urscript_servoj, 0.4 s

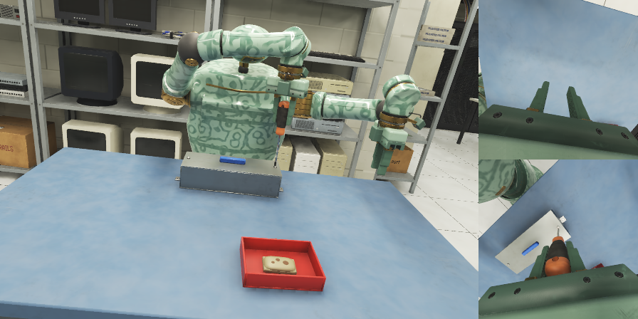R joints 139 -11 -89 69 -96 118 -114, 423 124 231, 0 1 -100, 40 91 1, 31. L joints 117 64 -82 92 151 -140 -7, 519 399 150, -1 0 -100, 100 -1 -1, 36. Torso joints 205. Base. Camera 1376 -26 463, -93 4 -36, 0 99 12
servoj([2.4234, -0.1843, -1.5609, 1.2106, -1.6754, 2.0520, -1.9864]) # right
rq_move(182) # right
servoj([2.0429, 1.1092, -1.4334, 1.5984, 2.6333, -2.4475, -0.1197]) # left
rq_move(172) # left
set_torso([0.205])
set_base([0.000, 0.000, 0.0000])

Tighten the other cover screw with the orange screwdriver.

servoj([2.4049, -0.1731, -1.5451, 1.2439, -1.6990, 2.0566, -1.0573]) # right
rq_move(255) # right
servoj([2.0456, 1.1082, -1.4342, 1.5967, 2.6353, -2.4496, -0.1188]) # left
set_base([0.000, 0.000, 0.0001])
